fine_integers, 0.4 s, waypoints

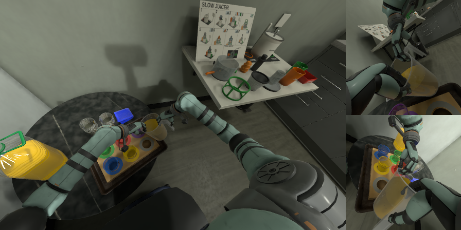R 494 -230 603, -17 -7 -98, 53 83 -15, 50, tips 13 8 105, 17 71 106, 3 70 106. L 513 -108 571, -9 -40 -91, -45 83 -31, 0, tips 13 -35 104, 18 -45 105, 4 -46 104. Base. Head -29 39. Camera 246 -43 1172, 42 -37 -83, -45 -88 16
49435,-23043,60329,-8497,-28691,1701,4976,1305,819,10486,1749,7119,10563,324,6990,10592,51263,-10766,57112,6500,-28309,5535,0,1319,-3469,10382,1755,-4475,10478,408,-4560,10430,0,0,0,-4975,6803

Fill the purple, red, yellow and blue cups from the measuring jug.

49469,-22959,61078,-8611,-28652,1617,3509,1667,4241,9660,1727,6247,10591,350,5901,10332,51186,-10807,57452,6426,-28196,5645,0,1688,-6106,8931,1614,-2614,9508,352,-3792,10006,6,7,-4,-4946,6811
